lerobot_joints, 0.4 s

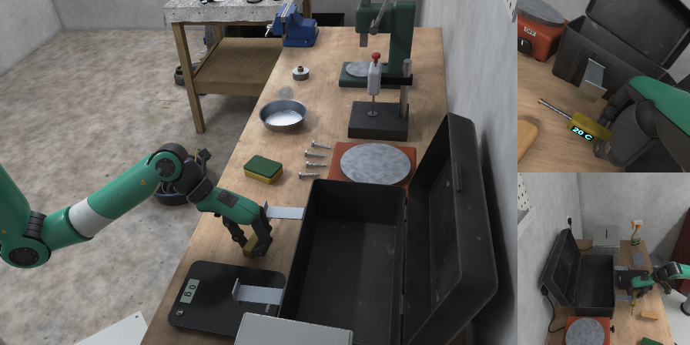R joints 19 -2 119 -26 -79 33, 535 -239 35, 8 -12 -99, 55 -82 14, 21, tips 22 36 153, 30 77 154, 6 77 154. Camera 263 -901 832, 33 70 -64, 86 -50 -10
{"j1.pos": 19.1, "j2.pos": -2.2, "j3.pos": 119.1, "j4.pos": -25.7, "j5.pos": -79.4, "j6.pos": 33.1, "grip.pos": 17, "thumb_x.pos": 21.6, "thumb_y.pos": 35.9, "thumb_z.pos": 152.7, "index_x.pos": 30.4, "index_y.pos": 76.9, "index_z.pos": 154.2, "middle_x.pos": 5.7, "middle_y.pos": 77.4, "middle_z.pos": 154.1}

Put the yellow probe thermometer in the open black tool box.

{"j1.pos": 19.5, "j2.pos": -0.9, "j3.pos": 129.6, "j4.pos": -23.0, "j5.pos": -89.3, "j6.pos": 27.8, "grip.pos": 5, "thumb_x.pos": 23.6, "thumb_y.pos": 55.8, "thumb_z.pos": 147.0, "index_x.pos": 29.8, "index_y.pos": 64.8, "index_z.pos": 150.3, "middle_x.pos": 5.9, "middle_y.pos": 71.6, "middle_z.pos": 152.2}
